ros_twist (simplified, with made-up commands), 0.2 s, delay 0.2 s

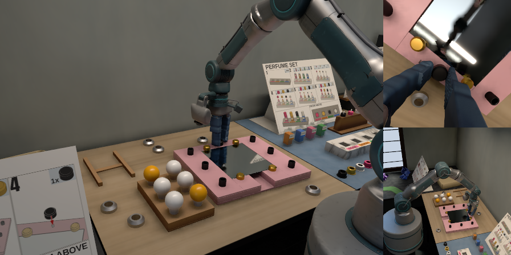R 624 62 42, -12 3 -99, -44 89 8, 28. Base. Camera -227 569 514, 83 -40 -39, -42 -91 4

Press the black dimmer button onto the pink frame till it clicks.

twist: {linear: {x: -0.003, y: 0.002, z: 0.002}, angular: {x: 0.00, y: 0.00, z: 0.00}}
gripper: {position: 0.044}
cmd_vel: {linear: {x: 0.000, y: 0.000}, angular: {z: 0.00}}
